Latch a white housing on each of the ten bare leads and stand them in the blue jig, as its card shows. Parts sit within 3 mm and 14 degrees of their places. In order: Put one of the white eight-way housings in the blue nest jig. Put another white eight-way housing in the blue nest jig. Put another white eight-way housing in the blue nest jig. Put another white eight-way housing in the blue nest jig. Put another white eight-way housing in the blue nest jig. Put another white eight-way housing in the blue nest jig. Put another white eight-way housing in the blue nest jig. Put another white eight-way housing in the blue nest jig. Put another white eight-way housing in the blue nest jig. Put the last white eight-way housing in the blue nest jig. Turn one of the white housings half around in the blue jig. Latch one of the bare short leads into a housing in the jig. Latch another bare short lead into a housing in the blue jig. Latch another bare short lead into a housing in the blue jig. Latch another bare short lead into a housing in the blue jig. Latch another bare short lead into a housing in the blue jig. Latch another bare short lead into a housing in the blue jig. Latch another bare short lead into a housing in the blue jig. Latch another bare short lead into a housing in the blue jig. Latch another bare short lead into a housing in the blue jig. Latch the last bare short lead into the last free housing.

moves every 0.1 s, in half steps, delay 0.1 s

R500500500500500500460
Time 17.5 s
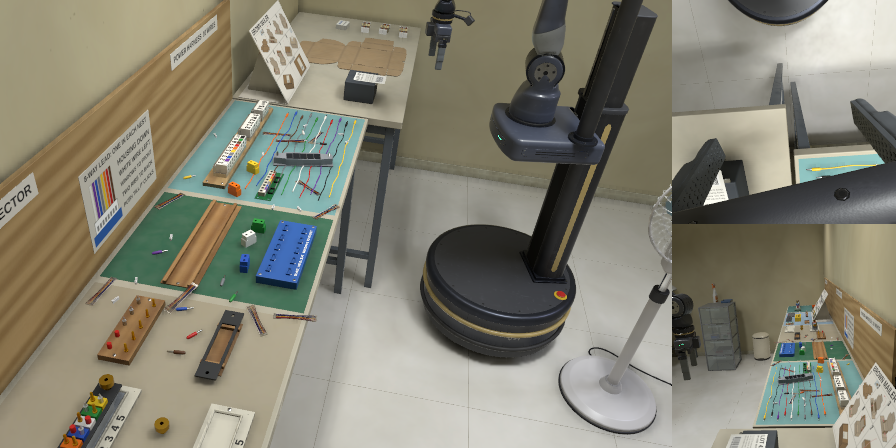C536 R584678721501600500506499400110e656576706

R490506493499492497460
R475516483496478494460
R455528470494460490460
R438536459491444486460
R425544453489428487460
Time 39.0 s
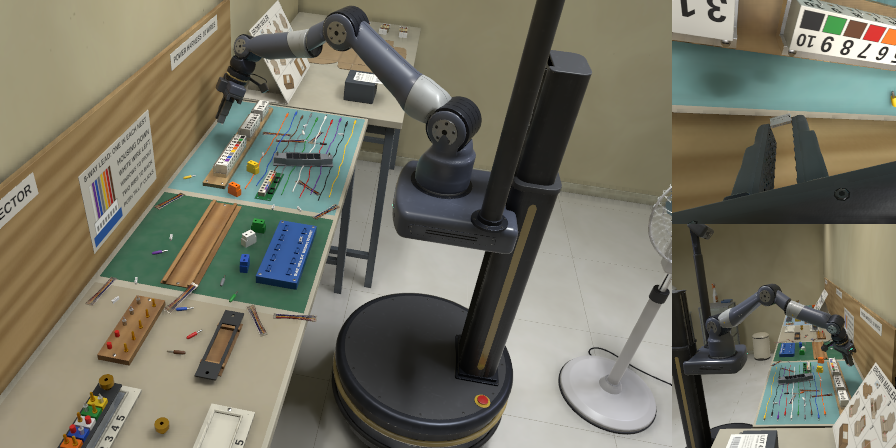C536 R422712652468593483529492404017e510621626

R556486392513532471500
R557494394517534475500
R555498393522534480500
R555500393523532485500
R554500395526528493500
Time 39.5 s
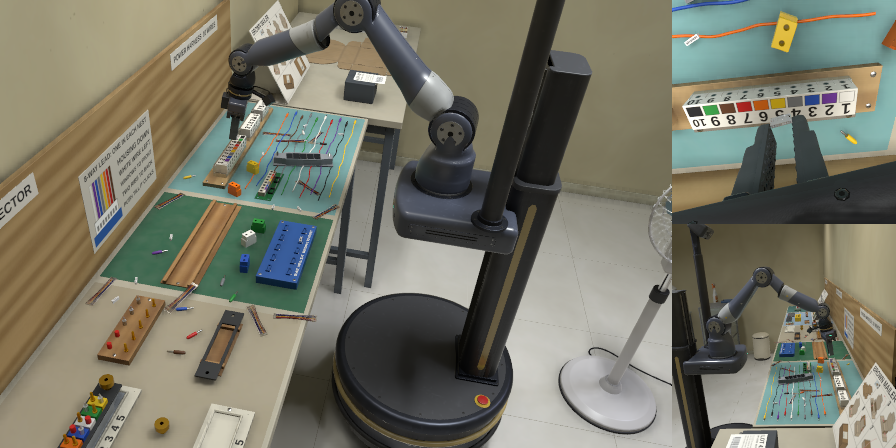C536 R437710623487599507498507400017e514604604

R556498396527526500500
R555498398525522508500
R556500396523518512500
R554500395520514517500
R553500397515510523500
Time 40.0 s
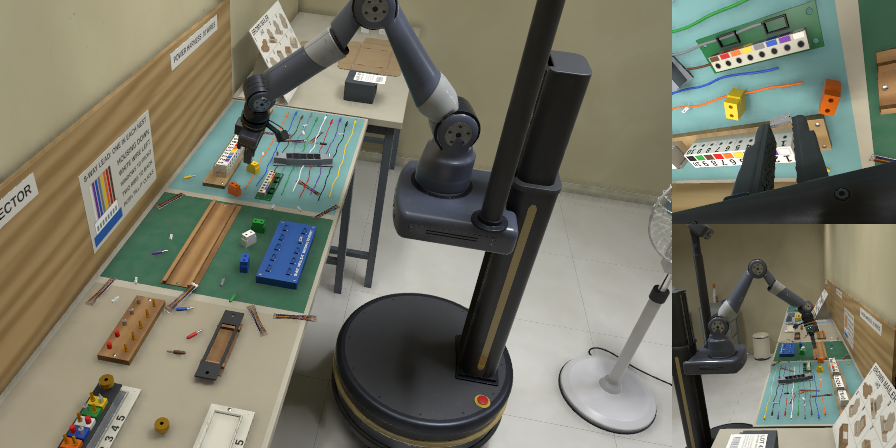C536 R452710594483593533478529407017e523595582

R557500394510506528500
R557500394505502530500
R555500393496498529500
R556500392490494529500
R558504392484490526500
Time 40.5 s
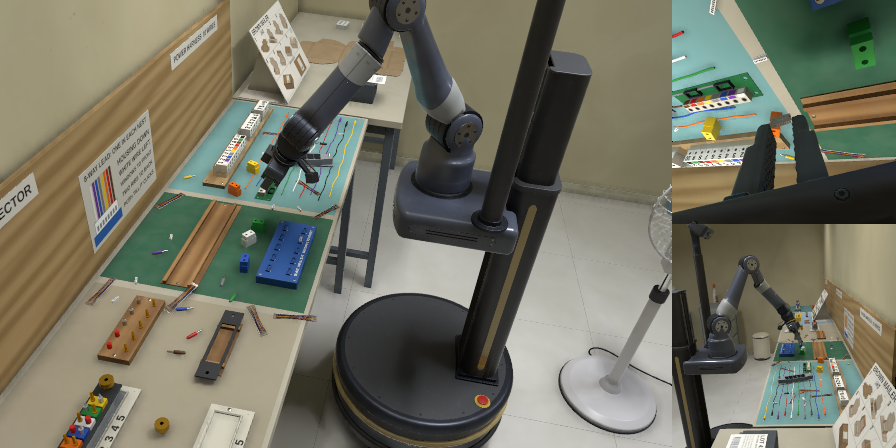C536 R468710565459584535471524407017e535590566

R558510392482488522500
R555520393478488516500
R554530395479486510500
R549538408480488503500
R538542425485490499500
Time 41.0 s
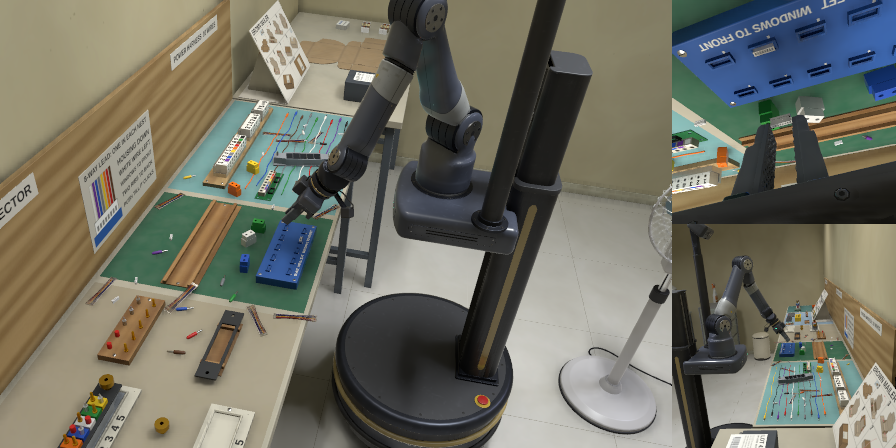C536 R483717536445582515480504402017e542592553

R525542452490492497500
R513540475
R505524494498498499500
hold
hold
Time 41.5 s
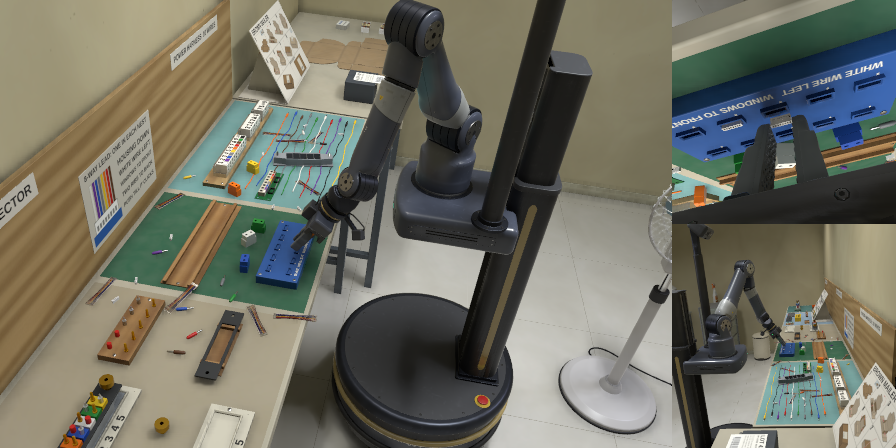C536 R487725529445583509484500401017e539596547

R499498502
hold
R500502504
R500506509
R499506506
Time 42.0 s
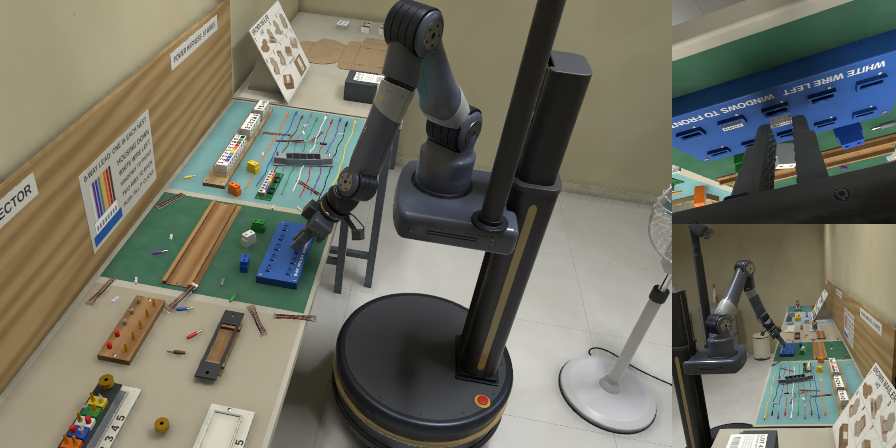C536 R487726530445583509484500401017e539597547

R500506504
R501508503
R502510501
hold
hold
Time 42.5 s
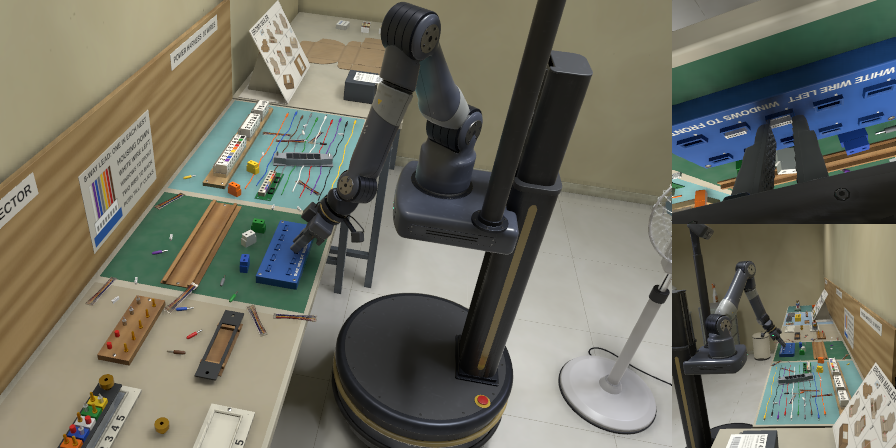C536 R486728530445583509484500401017e538598545

hold
hold
R499498502498500499510
R499498502498500499507
hold
hold
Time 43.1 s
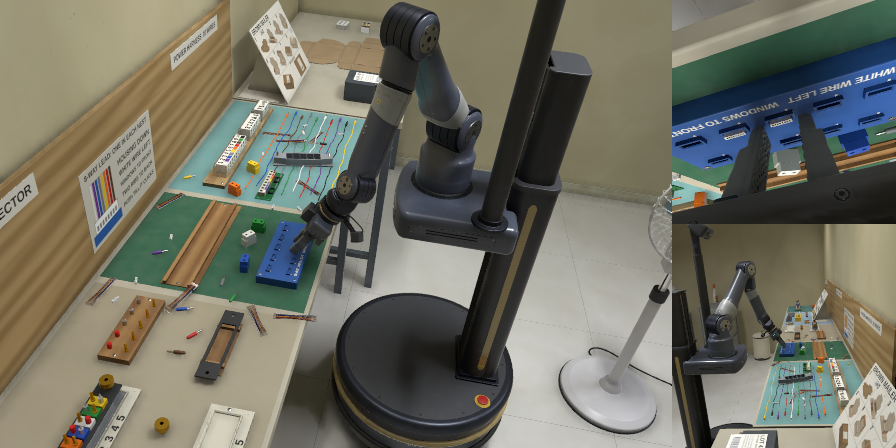C536 R486727530446583509484500401024e537598546

R503496504
R502476514502502501500
R500454531502504501500
R499440558502506501500
R498434582504510502500
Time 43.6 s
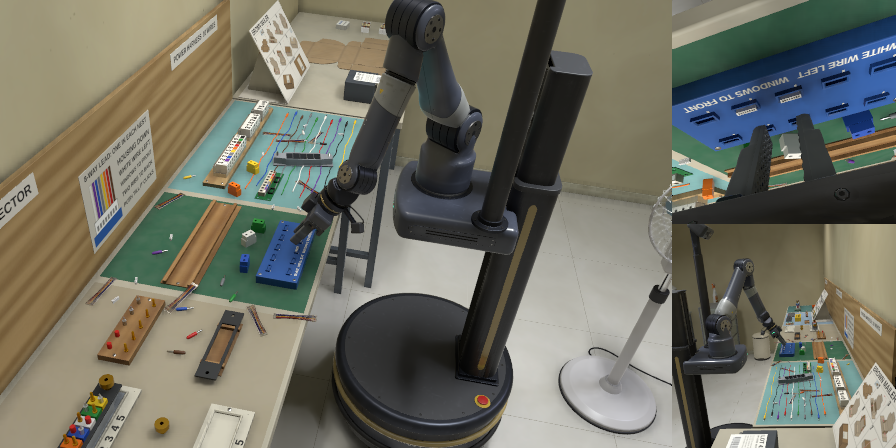C536 R486719537445583511482501402024e541592553

R497436602509514500500
R497446611510516498500
R497458620510518494500
R498472625512520490500
R498484630512522486500
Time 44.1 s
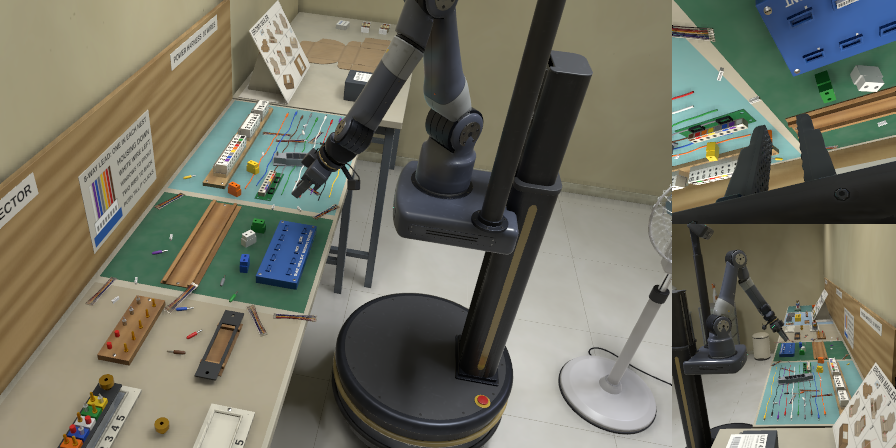C536 R485706567451584526467510406024e549582572

R498494627509524482503
R496498631508524480500
R497500629506524480500
R496500631501524480500
R496498631496522482500
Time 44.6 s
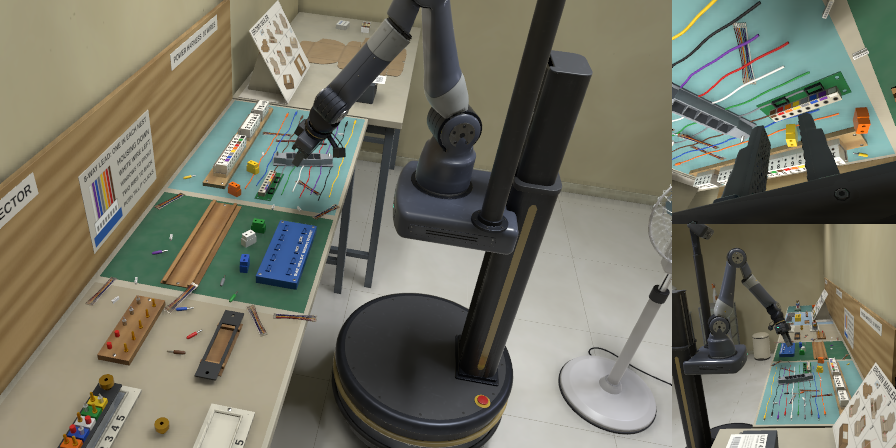C536 R483705602474589538451522416027e545582585

R498498630494520486500
R499500628493518487500
R498500627489516490500
R496500626488514494500
R496498626488512496500
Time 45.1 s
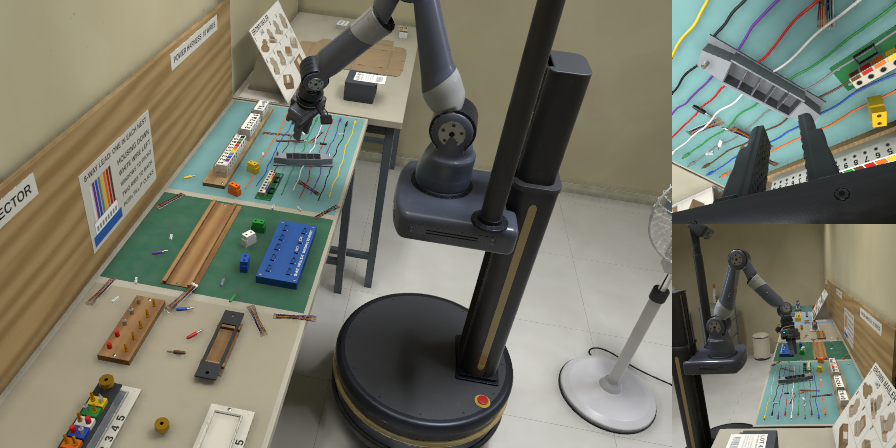C536 R482705636490594532440520422027e541585601

R495498628489508499500
R497500624490506502500
R498502625491504504500
R499508623492502507500
R498514623494500508500
